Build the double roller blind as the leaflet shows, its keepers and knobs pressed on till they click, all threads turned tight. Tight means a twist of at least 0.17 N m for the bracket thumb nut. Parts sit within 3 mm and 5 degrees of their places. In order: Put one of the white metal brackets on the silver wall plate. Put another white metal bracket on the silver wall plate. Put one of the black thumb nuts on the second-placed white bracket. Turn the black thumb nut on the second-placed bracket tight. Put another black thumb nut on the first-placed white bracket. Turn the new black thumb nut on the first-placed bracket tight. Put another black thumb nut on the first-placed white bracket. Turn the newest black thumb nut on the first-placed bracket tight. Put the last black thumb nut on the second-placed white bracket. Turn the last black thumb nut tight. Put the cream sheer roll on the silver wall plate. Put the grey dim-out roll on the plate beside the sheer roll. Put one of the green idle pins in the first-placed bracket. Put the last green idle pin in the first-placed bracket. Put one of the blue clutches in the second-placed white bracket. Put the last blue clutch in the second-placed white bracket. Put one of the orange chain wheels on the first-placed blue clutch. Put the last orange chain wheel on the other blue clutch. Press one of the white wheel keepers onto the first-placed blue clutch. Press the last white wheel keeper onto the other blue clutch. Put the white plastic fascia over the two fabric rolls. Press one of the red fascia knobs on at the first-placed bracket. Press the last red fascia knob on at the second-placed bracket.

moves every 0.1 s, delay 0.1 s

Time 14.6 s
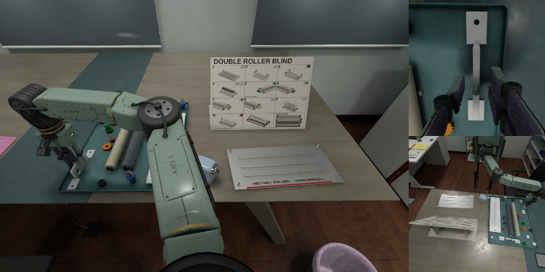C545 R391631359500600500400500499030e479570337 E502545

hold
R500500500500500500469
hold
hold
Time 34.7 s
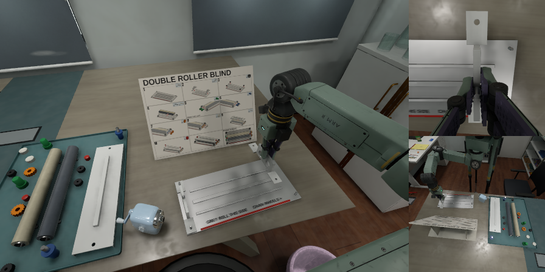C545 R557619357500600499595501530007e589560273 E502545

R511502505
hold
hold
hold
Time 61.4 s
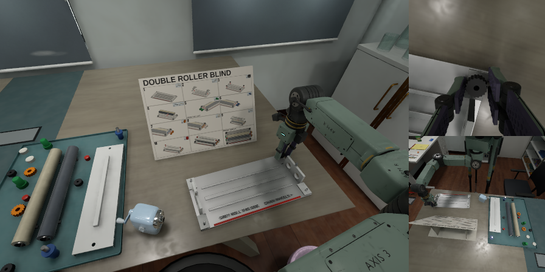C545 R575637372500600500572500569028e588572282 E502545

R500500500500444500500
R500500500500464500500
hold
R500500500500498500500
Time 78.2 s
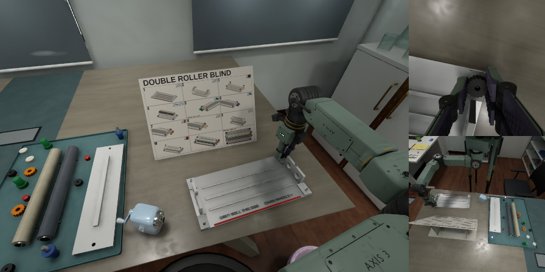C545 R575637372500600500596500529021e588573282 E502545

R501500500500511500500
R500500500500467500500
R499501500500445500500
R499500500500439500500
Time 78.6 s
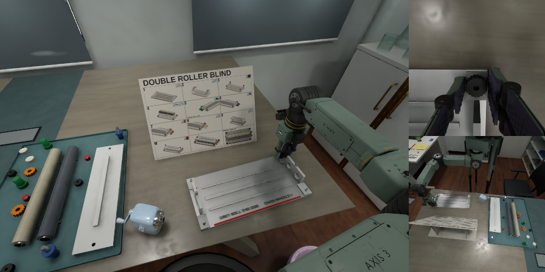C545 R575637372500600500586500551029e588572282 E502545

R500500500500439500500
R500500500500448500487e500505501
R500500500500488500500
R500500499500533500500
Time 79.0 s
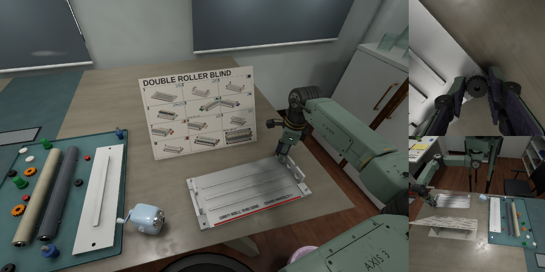C545 R575638372500600500542500591024e588574282 E502545

R501500500500555500500
R501500500500560500500
R501500500500561500500
R501500500500553500507
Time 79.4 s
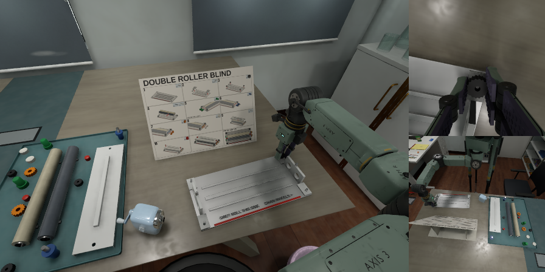C545 R575638372500600500596500529021e588573282 E502545

R501500499500512500500
R500500500500468500500
R499500500499444500500
R499500500500440500500
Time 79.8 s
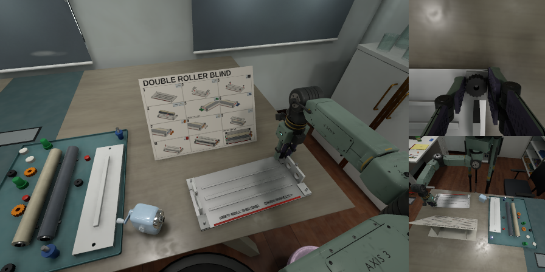C545 R575638372500600500586500551028e588573282 E502545

R500500500500439500500
R500500500500448500487
R500500500500489500500e500502500
R500500500500533500500
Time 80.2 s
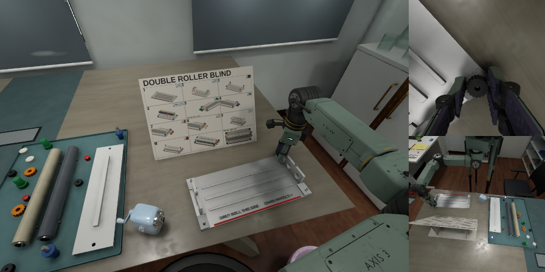C545 R575637372500600500542500591022e588573282 E502545

R500500500500555500500
R500500500500561500500
R500500500500560500500e500502501
R500500500500552500510
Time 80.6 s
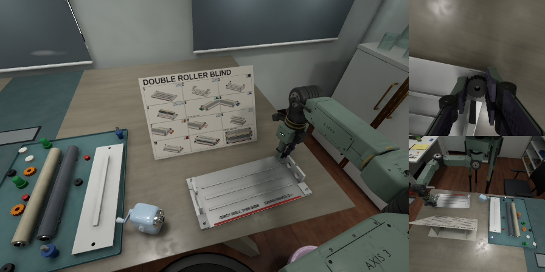C545 R575637372500600500596500529021e588573282 E502545

R501500500500511500507
R501500499500467500500
R500500500500445500500
R500500500500441500500
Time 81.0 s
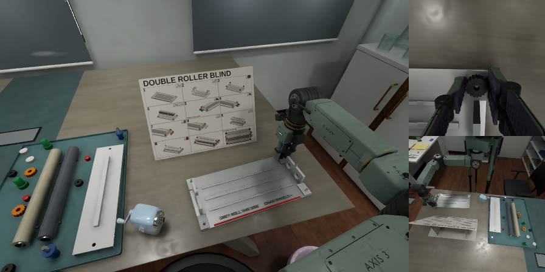C545 R575638371500600500586500551028e588573282 E502545

R500500500500439500500
R500500500500448500487
R500500500500489500500
R500500500500534500500
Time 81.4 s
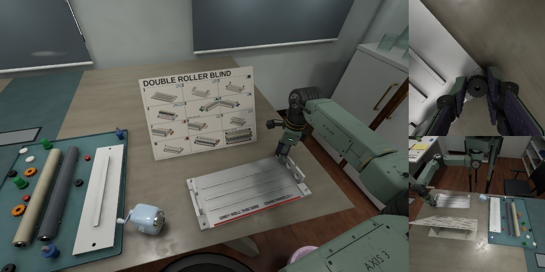C545 R575638372500600500542500591022e588573282 E502545

R500500500500556500500e500501500
R500500500500561500500
R500500500500560500500
R500500500500552500510
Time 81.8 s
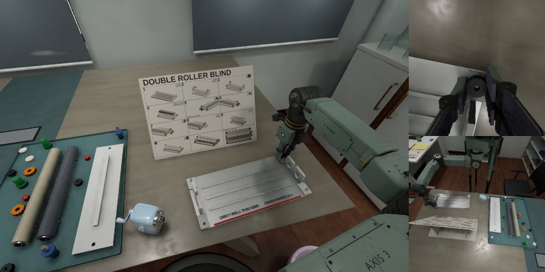C545 R575637372500600500596500528021e588572282 E502545

R500500500500511500507
R500500500500467500500
R500500500500444500500
R500500500500439500500
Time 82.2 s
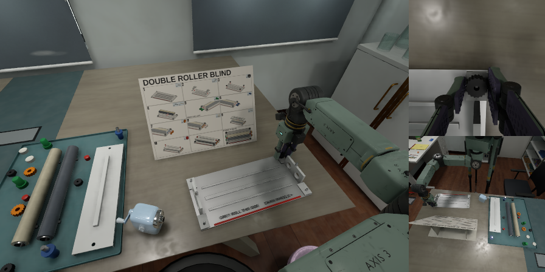C545 R575637372500600500586500551028e588572282 E502545

R500500500500439500500e500504501
R500500500500447500487
R500500500500489500500
R500500500500533500500
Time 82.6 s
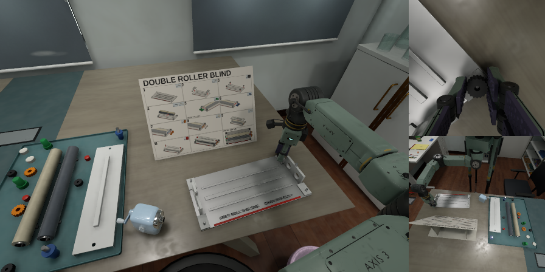C545 R575638372500600500542500591022e588574282 E502545

R500500500500556500500
R500500500500560500500
R500500500500561500500
R500500500500554500510
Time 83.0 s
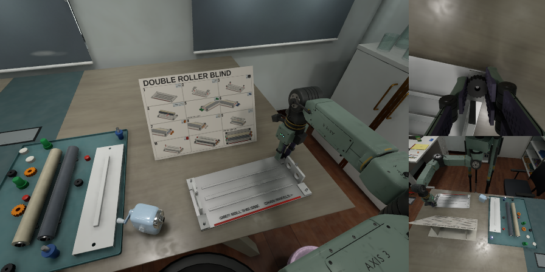C545 R575638372500600500596500530021e588573282 E502545

R501500500500512500507
R501500500500466500500e500505501
R500500500500444500500
R499500500500440500500
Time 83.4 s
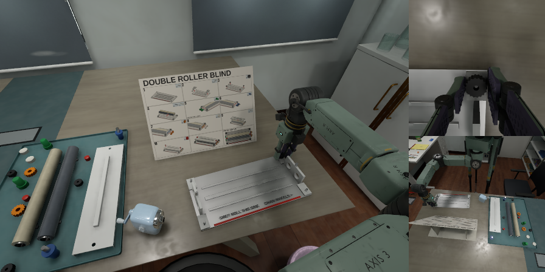C545 R575638372500600500586500550028e588574282 E502545

R500500500500438499500
R500500500500447500487
R500500500499488500500
R500500500500533500500
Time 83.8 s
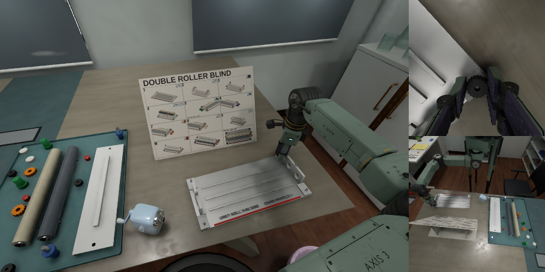C545 R575638372500600500541500591022e588573282 E502545

R500500500500557500500
R500500500500560500500
R500500500500561500500e500500500
R500500500500553500510
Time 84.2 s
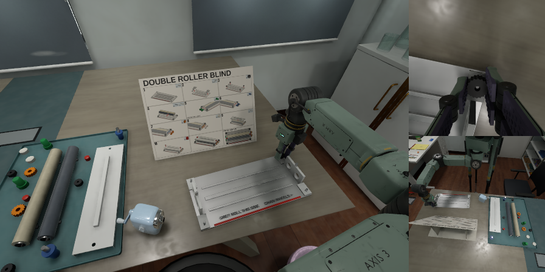C545 R575638372500600500596500529021e588573282 E502545

R501500500500511500507
R501500500500468500500
R500500500500444500500
R499500500500440500500
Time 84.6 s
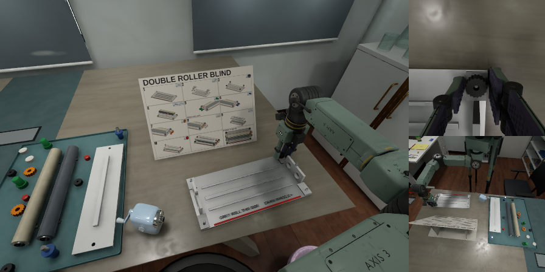C545 R575637372500600500586500551031e588572282 E502545

R499500500500439500500
R500500500500443500500
R500500500500464500500
R500500500500487500500
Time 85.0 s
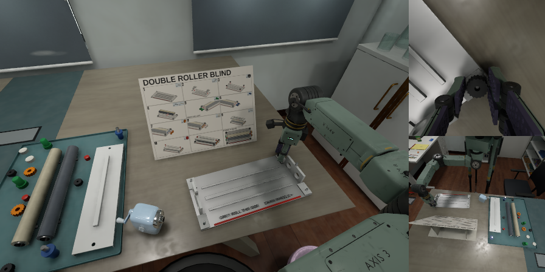C545 R575637372500600500528500596028e588572282 E502545

hold
hold
R500500500500525500487e500504501
R500500500500550500500
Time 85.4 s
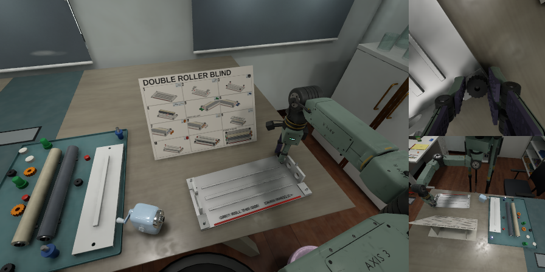C545 R575637372500600500539500592028e588573282 E502545

R500500500500560500500
R501500500500559500500
R501500500500560500500
R501500500500554500507
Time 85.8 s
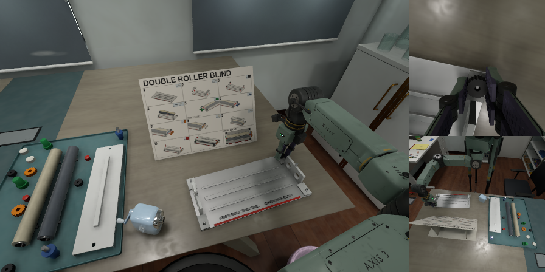C545 R575638372500600500596500528021e588573282 E502545

R501500500500511500500
R501500500500467500500
R500500500500444500500
R499500500500440500500
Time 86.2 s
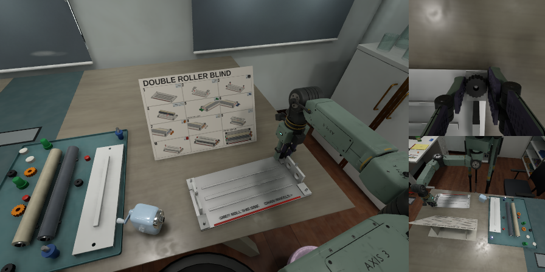C545 R575638372500600500586500551029e588573282 E502545

R499500500500439500500
R500500500500447500487
R500500500500488500500e500502500
R500500500500533500500
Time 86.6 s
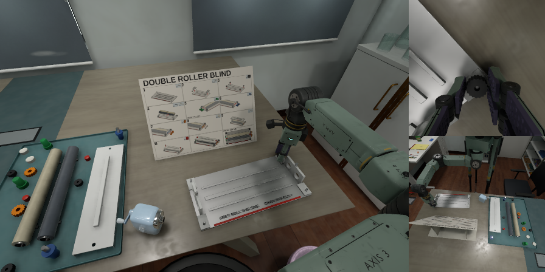C545 R575638372500600500542500591022e588573282 E502545

R500500499500556500500
R500500500500561500500
R500500500500560500500e500500500
R500500500500552500510
